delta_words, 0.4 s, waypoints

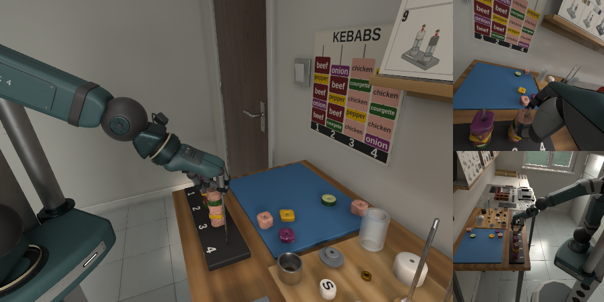R -55 296 447, 8 94 32, 97 0 -26, 17, tips 16 24 124, 15 68 126, 7 45 65. Base. Camera 406, -4 41 91, 100 9 0

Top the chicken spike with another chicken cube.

R up 1 tipaway 0 open 6t499496500i500505500m500500500 B500500500
